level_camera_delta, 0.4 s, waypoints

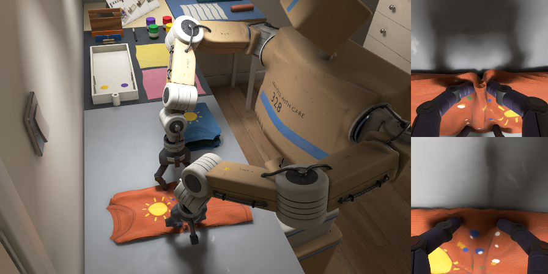R -63 805 717, 2 99 -11, 97 1 25, 47, tips 0 -33 146, 0 31 146. L -28 807 577, -9 94 33, -97 -1 -25, 13, tips 0 16 144, 0 -13 144. Base. Camera 1584, 2 65 76, 100 -4 0

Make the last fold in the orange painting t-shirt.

R500503500500500500458t500521494i500470490 L501503501500500499518t500510502i500488502 B500500500
